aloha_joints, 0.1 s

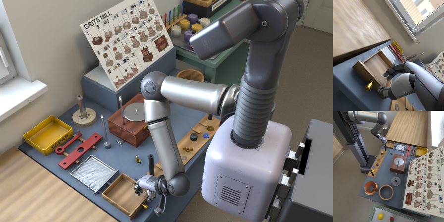R joints 91 3 31 127 25 89 -20, 339 -31 808, 18 -2 -98, 97 -17 18, 26, tips 13 20 105, 20 58 105, 6 59 106, -9 34 55. Torso joints 827. Base. Camera -7 499 1795, 32 -65 -69, -90 -44 -1
[1.593, 0.059, 0.542, 2.212, 0.439, 1.556, -0.344, 0.33, 0.013, 0.020, 0.105, 0.020, 0.058, 0.105, 0.006, 0.059, 0.106, -0.009, 0.034, 0.055, 0.827, 0.000, 0.000, 0.000]

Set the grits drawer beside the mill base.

[1.546, 0.041, 0.513, 2.163, 0.412, 1.552, -0.333, 0.33, 0.013, 0.020, 0.105, 0.020, 0.059, 0.105, 0.006, 0.059, 0.106, -0.009, 0.034, 0.055, 0.827, 0.000, 0.000, 0.000]
